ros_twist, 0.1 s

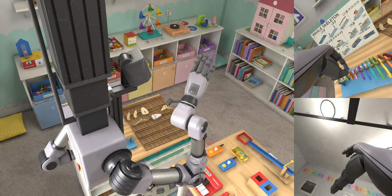R 461 -76 855, 87 49 4, -2 -3 100, 96, tips 15 -12 123, 26 105 124, 5 106 125, -16 106 122, -40 102 103. L 122 376 166, 2 3 -100, 6 -100 -3, 0, tips 15 -36 124, 21 -56 126, 5 -45 63, -12 -43 56, -28 -41 51. Base. Camera -152 -683 1388, 39 66 -64, 87 -50 2

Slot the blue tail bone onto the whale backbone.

right_twist: {linear: {x: 0.000, y: 0.000, z: 0.000}, angular: {x: 0.00, y: 0.00, z: 0.00}}
right_gripper: {position: 0.096}
right_thumb: {thumb_x: 0.000, thumb_y: 0.000, thumb_z: 0.000}
right_index: {index_x: 0.000, index_y: 0.000, index_z: 0.000}
right_middle: {middle_x: 0.000, middle_y: 0.000, middle_z: 0.000}
right_ring: {ring_x: 0.000, ring_y: 0.000, ring_z: 0.000}
right_little: {little_x: 0.000, little_y: 0.000, little_z: 0.000}
left_twist: {linear: {x: -0.157, y: 0.007, z: -0.054}, angular: {x: 0.03, y: -0.01, z: 0.40}}
left_gripper: {position: 0.000}
left_thumb: {thumb_x: 0.000, thumb_y: 0.000, thumb_z: 0.000}
left_index: {index_x: 0.000, index_y: 0.000, index_z: 0.000}
left_middle: {middle_x: 0.000, middle_y: 0.000, middle_z: 0.000}
left_ring: {ring_x: 0.000, ring_y: 0.000, ring_z: 0.000}
left_little: {little_x: 0.000, little_y: 0.000, little_z: 0.000}
cmd_vel: {linear: {x: 0.000, y: 0.000}, angular: {z: 0.00}}
